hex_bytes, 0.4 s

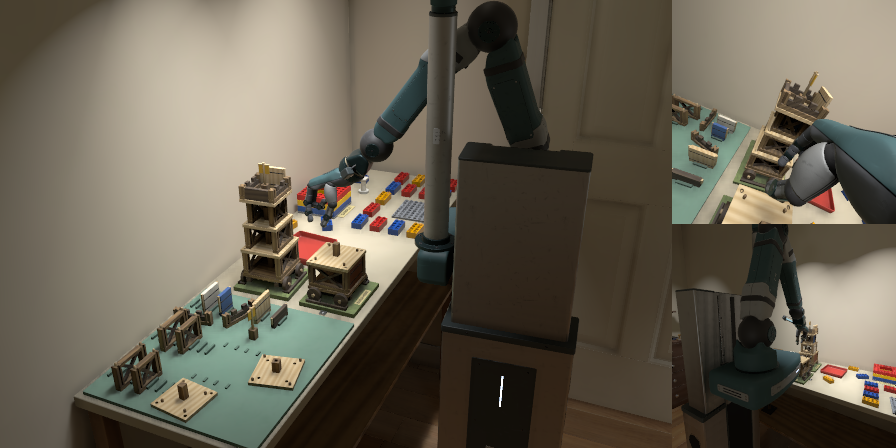R -68 720 1503, -21 96 -19, -79 -5 61, 13, tips 15 27 125, 15 66 126, 7 43 74. Base. Camera 931, -1 44 90, 100 3 0

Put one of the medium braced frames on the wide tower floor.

84085B7D27DE85D858DE6800800800800800800800800800800800800
